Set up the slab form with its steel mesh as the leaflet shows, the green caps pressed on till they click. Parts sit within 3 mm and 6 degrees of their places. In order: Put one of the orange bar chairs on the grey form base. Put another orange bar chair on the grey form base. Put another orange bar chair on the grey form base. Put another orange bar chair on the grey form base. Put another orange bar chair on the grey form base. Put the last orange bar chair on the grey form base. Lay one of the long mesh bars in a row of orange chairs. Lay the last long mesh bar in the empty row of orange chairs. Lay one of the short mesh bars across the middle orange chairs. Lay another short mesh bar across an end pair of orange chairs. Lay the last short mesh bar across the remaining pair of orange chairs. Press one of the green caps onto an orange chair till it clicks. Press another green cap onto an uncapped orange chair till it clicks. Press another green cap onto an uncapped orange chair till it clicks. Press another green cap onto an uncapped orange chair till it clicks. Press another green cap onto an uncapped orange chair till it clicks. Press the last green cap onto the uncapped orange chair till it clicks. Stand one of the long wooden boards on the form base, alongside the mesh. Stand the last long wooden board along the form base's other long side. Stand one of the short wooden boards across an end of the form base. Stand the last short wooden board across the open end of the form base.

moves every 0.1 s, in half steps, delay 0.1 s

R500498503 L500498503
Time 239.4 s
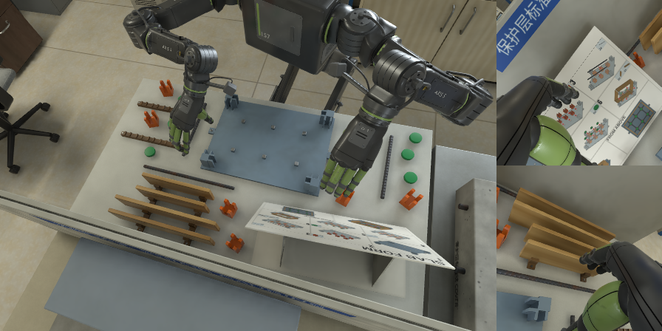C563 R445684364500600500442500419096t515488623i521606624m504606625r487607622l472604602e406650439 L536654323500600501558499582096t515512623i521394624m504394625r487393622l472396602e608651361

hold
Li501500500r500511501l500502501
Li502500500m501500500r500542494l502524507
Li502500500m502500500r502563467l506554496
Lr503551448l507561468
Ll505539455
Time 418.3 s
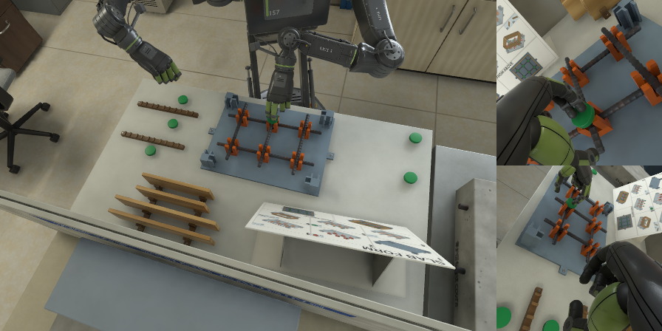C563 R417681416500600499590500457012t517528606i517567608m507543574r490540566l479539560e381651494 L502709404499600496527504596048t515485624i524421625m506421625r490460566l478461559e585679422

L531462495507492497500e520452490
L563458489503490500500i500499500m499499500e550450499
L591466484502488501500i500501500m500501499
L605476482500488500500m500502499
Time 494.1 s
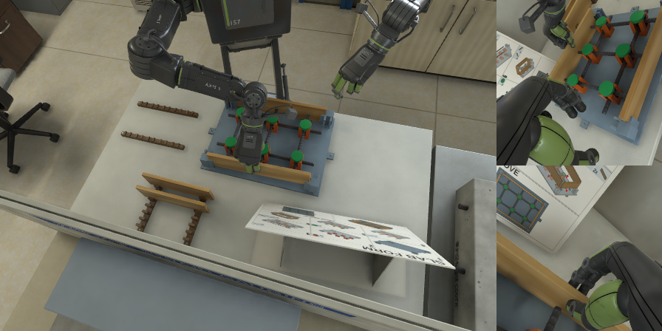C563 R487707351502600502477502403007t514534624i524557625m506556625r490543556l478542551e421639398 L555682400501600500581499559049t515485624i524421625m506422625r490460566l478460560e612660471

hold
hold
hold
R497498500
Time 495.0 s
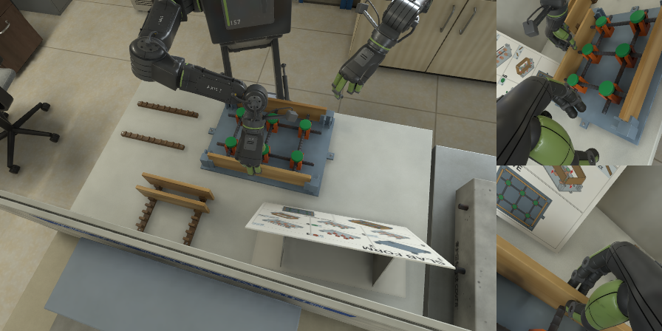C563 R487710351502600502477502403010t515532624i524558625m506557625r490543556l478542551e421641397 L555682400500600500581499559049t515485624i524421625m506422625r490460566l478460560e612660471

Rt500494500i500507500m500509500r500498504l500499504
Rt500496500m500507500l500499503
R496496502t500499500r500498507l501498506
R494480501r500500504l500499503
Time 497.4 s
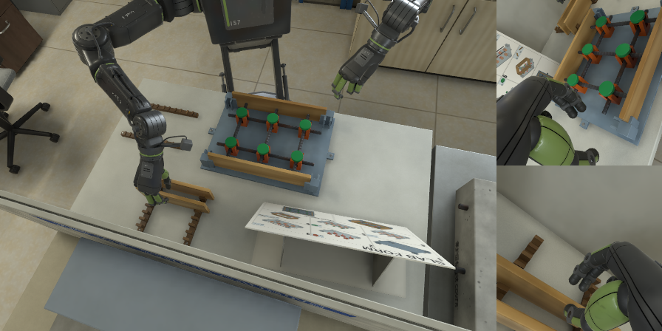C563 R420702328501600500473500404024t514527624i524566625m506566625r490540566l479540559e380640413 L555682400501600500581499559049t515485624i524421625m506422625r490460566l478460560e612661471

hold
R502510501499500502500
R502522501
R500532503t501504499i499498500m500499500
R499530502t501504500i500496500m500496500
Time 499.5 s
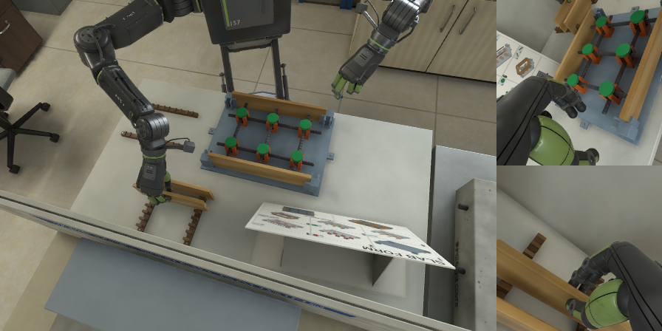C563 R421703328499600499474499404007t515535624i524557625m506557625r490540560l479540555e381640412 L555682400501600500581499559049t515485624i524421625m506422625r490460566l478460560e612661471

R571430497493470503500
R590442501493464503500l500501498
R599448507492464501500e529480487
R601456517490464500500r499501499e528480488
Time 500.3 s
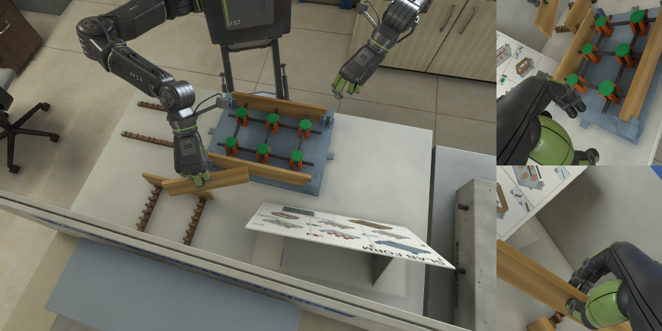C563 R456680331501599487521487403007t515535624i524557625m506557625r490541557l478541552e390631409 L555682400501600501581499559049t515485624i524421625m506422625r490460566l478460560e612661471

R582490571492464497500e506496499
R578494576491464496500e503498500
R574500578491464496500
R575504577494464495500
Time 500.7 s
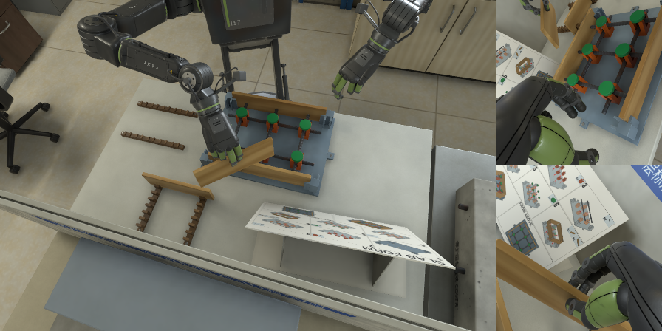C563 R475678345507598482545481413007t515535624i524557625m506557625r490542556l478542551e391630408 L555682400501600501581499559049t515485624i524421625m506422625r490460566l478460560e612661471

R579508572494464495500
R583510565495462494500e532506483
R588514559493462493500
R592514550493464493500
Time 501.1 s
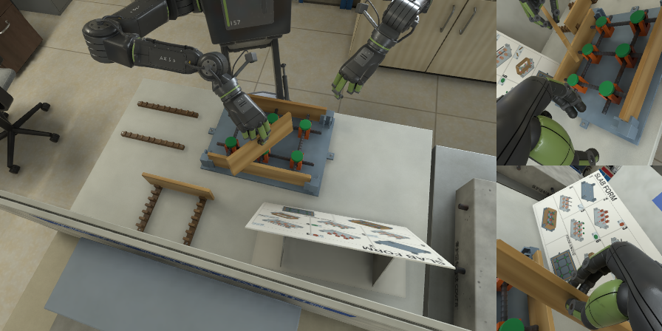C563 R493680360515597480566475429007t515535624i524557625m506557625r490542556l478542551e395631406 L555682400501600500581499559049t515485624i524421625m506422625r490460566l478460560e612661471

R595516542495464494500
R599518530496464492500e566516477
R598522522494464491500e572518478
R593526515494464491500e573524481
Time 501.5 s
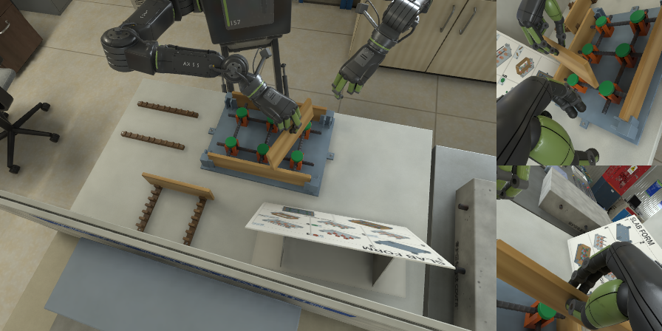C563 R515684369525595481581469451007t515535624i524557625m506557625r490542556l478542551e408635401 L555682400501600501581499559049t515485624i524421625m506422625r490460566l478460560e612661471

R581532507496466492500e569522486
R550538502497474493500e549522491
R520534500497484493500e524520495
R500522500
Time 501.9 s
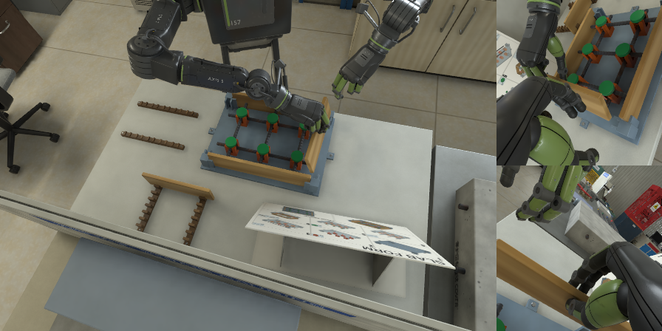C563 R533691371534593485589463472007t515535624i524557625m506557625r490542556l478542551e421639398 L555682400500600501581499559049t515485624i524421625m506422625r490460566l478460560e612660471

R496506499
hold
hold
R498504503498500496500
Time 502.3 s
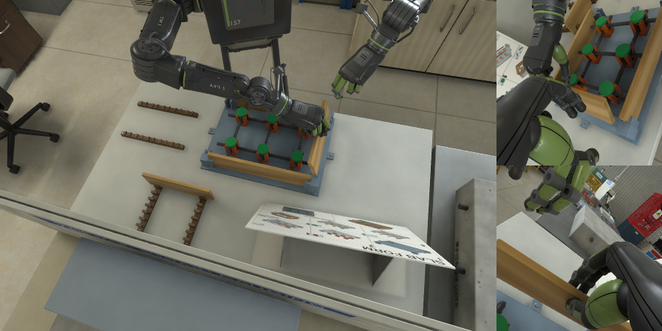C563 R533694371536592486589462475007t515535624i524557625m506557625r490542556l478542551e422641397 L555682400501600500581499559049t515485624i524421625m506422625r490460566l478460560e612661470

R496510505496498492500
R494512505
R495510504498500496500
R498506503498500499500
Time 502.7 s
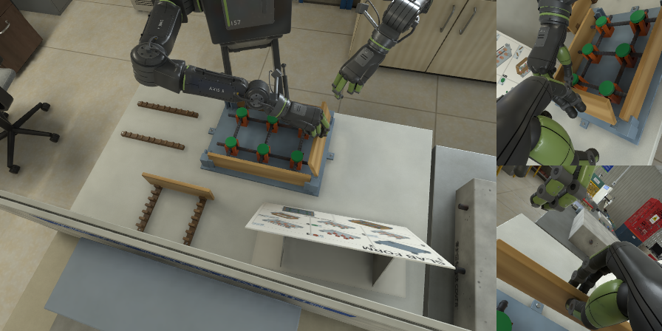C563 R533696371539591485588458477007t515535624i524557625m506557625r490542556l478542551e420645397 L555682400500600501581499559049t515485624i524421625m506422625r490460566l478460560e612661471

R498506503500498500500
R496502505
R497502508
R496502505503500500500
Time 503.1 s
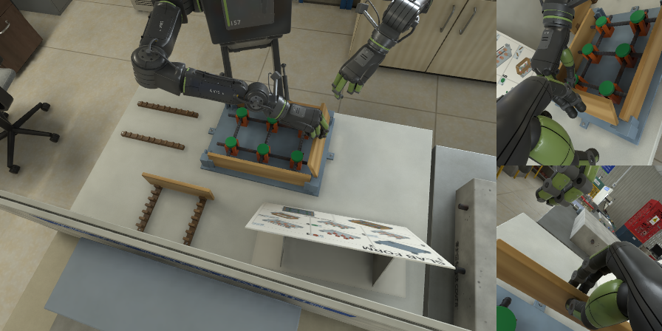C563 R533698371539591485588458477007t515535624i524557625m506557625r490542556l478542551e420647397 L555682400500600500581499559049t515485624i524421625m506422625r490460566l478460560e612661471

R497502500506500499500e507488500
R498502499506502499500e510488500
R500502500505502504500e514482501
R507502497505502516500e538460503
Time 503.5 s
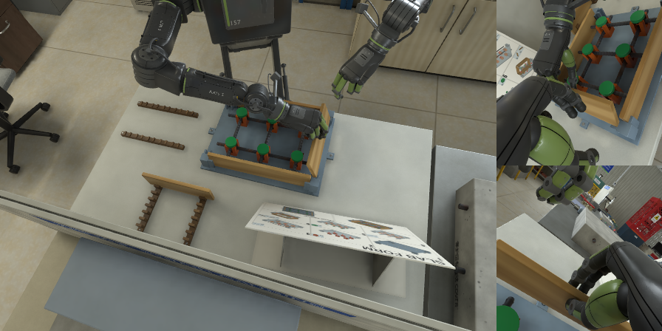C563 R533699371540591487588458476007t515535624i524557625m506557625r490542556l478542551e420646397 L555682400500600500581499559049t515485624i524421625m506422625r490460566l478460560e612660471

R516498495507500527500e559458503
R522498494508500533500
R521500495509500531500t501514496r500501499
R518500496510500530500
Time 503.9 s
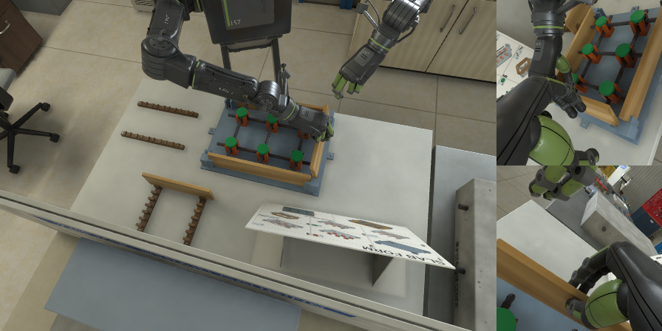C563 R536700370524597492593475473007t515535624i524557625m506557625r490542556l478542551e430640397 L555682400500600500581499559049t515485624i524421625m506422625r490460566l478460560e612660471

R517502497507500527500
R510500500503500517500
R502498501501500506500
hold
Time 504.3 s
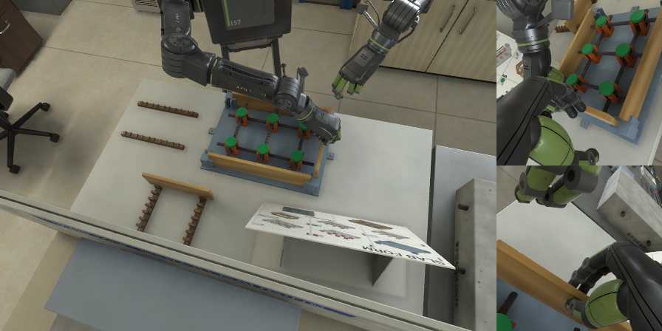C563 R539701369505600498596495473007t515535624i524557625m506557625r490543556l478542551e441640399 L555682400500600501581499559049t515485624i524421625m506422625r490460566l478460560e612660470

hold
hold
hold
R499510502
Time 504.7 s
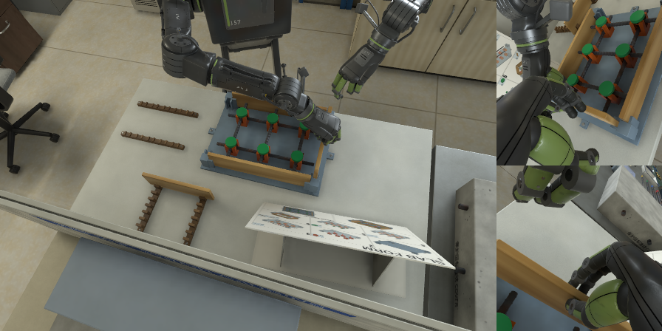C563 R538701369505600498596495473007t515535624i524557625m506557625r490543556l478542551e442640399 L555682400501600500581499559049t515485624i524421625m506422625r490460566l478460560e612660470

R499522502
R498530503
R499530502
R498524503
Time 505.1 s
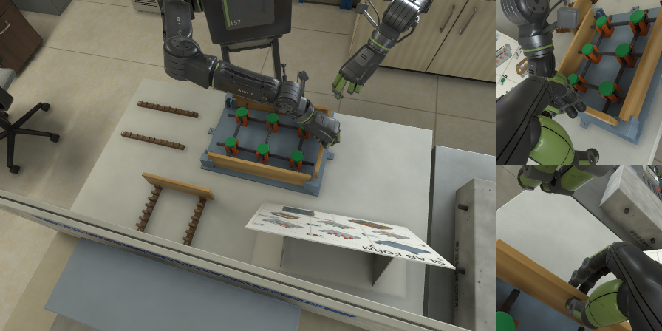C563 R539706369505600498596495473007t515535624i524557625m506557625r490543556l478542551e442643398 L555682400500600500581499559049t515485624i524421625m506422625r490460566l478460560e612660471

R496514502
R499504502
hold
hold
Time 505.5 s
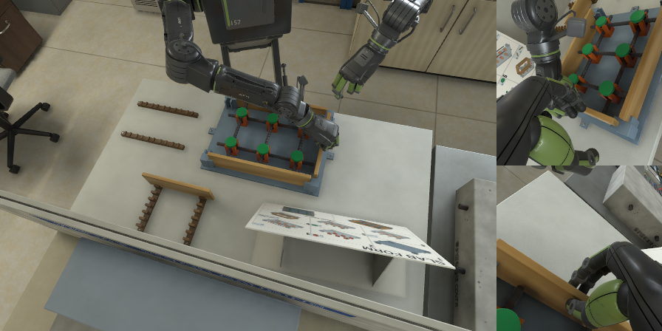C563 R539709369505600498596495473007t515535624i524557625m506557625r490543556l478542551e442645398 L555682400500600500581499559049t515485624i524421625m506422625r490460566l478460560e612660471

R496500502
hold
Rt501511496i499494498m500495497
Rt500504499i500498499m500498499
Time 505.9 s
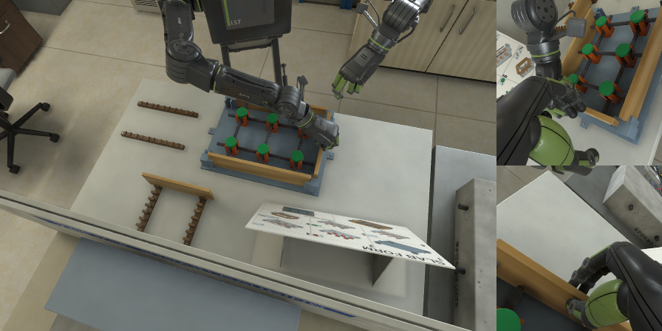C563 R539710369505600498596495473008t515535624i524557625m506557625r490543556l478542551e442645398 L555682400500600500581499559049t515485624i524421625m506422625r490460566l478460560e612660470

R499498502t500499500i500501500m500501500
Rt500497500i500503500m500503500
Rt500495500i500505500m500505500
Rt500493500i500508500m500508500r500498504l500498504
Rt500495500i500506500m500506500r500499503l500499503
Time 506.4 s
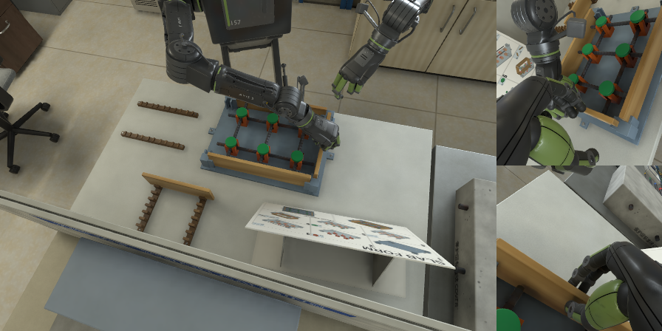C563 R539710369505600498596495472016t515531624i524561625m506561625r490543556l478542551e442645398 L555682400500600501581499559049t515485624i524421625m506422625r490460566l478460560e612660470

Rt500498500m500503500r500498507l501498506
R496494502r500499504
R496478502l500500503
R496460502500502500500r500500502l500500502
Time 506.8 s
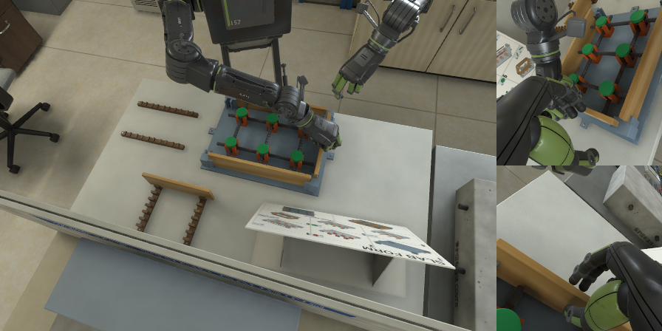C563 R538709369505600498596495473024t515527625i524566625m506566625r490540562l479539557e442645398 L555682400500600500581499559049t515485624i524421625m506422625r490460566l478460560e612660470

R488450499500508500500r500500502l500500502
R474450496500516500500r500500502
R443460486500526500500r500500502
R412474478500534503500e439442505
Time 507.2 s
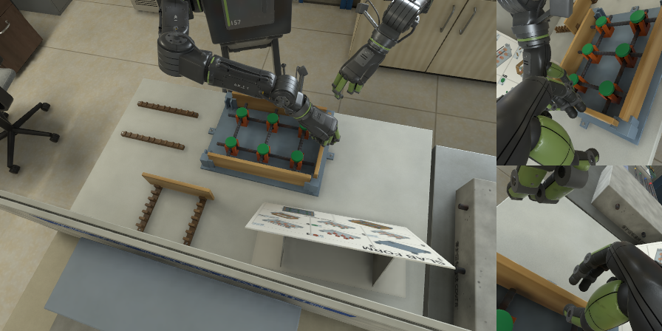C563 R535699368505600497593495465024t515527625i524566625m506566625r490540564l478539559e439639399 L555682400500600500581499559049t515485624i524421625m506422625r490460566l478460560e612660471

R397484475502536501500e431444510
R396488474502538501500
R397492475502538501500
R397492475502538501500
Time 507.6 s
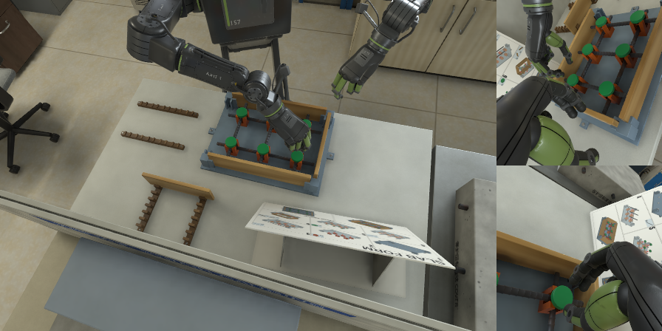C563 R514696363503600497580496441024t515527625i524566625m506566625r490540566l478539559e424627400 L555682400500600500581499559049t515485624i524421625m506422625r490460566l478460560e612660470

R396494474502538501500e437474519
R396496474502536501500e440476521
R397496475502536501500
R397496475500538503500
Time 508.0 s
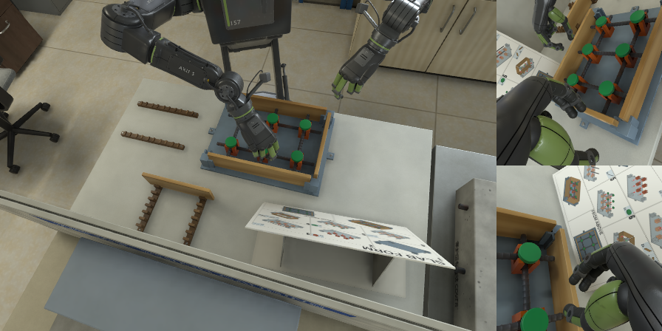C563 R492696357502600498561497421024t515527625i524566625m506566625r490540566l478539559e410622404 L555682400500600501581499559049t515485624i524421625m506422625r490460566l478460560e612661471

R398498473499536502500
R398498473500536500500e438516517
R396500474502538501500
R396500474502536501500
